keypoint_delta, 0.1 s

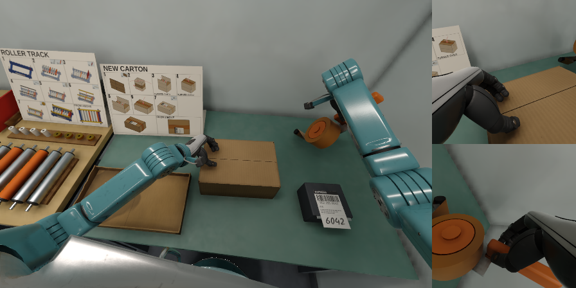R 428 404 442, 55 81 -22, 31 4 95, 16, tips 17 30 124, 21 62 125, 5 61 124. L -6 501 339, 57 82 4, -6 9 -99, 44, tips 15 -18 124, 21 -76 126, 4 -76 125. Base. Head 12 52. Camera 624, 0 79 62, 100 0 0

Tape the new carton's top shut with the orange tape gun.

R484489488525496541507495515t499526490i499482493m500493498 L500504500500501495501501504t499501501i500500500m499500499 B500500500 E499500
